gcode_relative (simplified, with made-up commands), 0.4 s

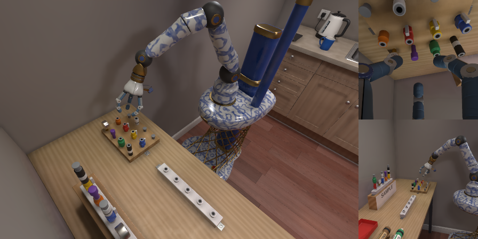R 610 -114 969, 48 12 -87, 42 84 35, 55, tips 0 -36 146, 30 18 147, -30 18 147. Base. Camera 834 536 1587, -45 -54 -71, -81 59 7

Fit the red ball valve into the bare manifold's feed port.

G91 G1 X19.4 Y0.6 Z-34.6 A-6.0 B1.0 C7.3 S55.4
